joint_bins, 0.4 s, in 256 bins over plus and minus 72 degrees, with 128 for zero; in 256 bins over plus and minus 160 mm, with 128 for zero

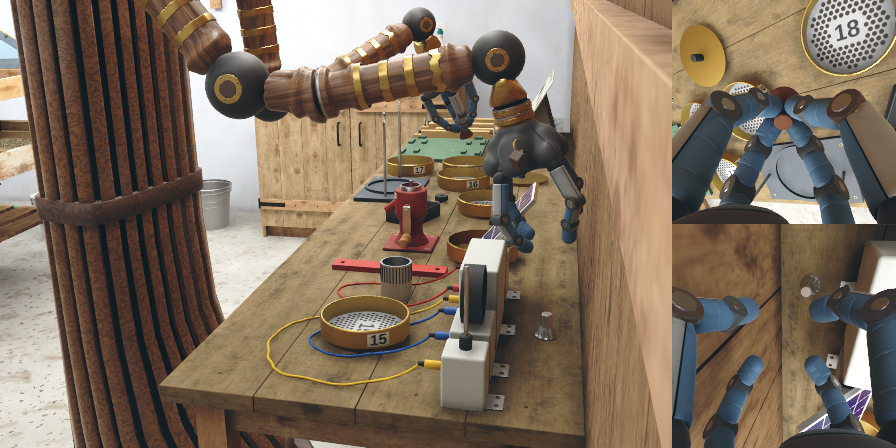R joints -16 31 -1 70 0 -84 -131, 817 -26 180, 29 7 -96, -82 54 -21, 71, tips 0 -45 178, 45 0 178, 0 45 179, -45 0 179. L joints 26 -1 26 117 1 -90 74, 416 674 216, 27 34 -90, 60 -79 -12, 11, tips 0 15 178, 15 0 178, 0 -15 179, -15 0 178. Torso joints 598. Camera 1098 -1181 555, -48 83 -29, 87 49 -4

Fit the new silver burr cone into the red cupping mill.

128 129 128 135 128 120 128 93 128 128 128 128 128 128 128 128 128 128 128 128 128 128 128 128 128 128 128 1 128 128 128 128 128 128 128 128 128 128 128 128 100
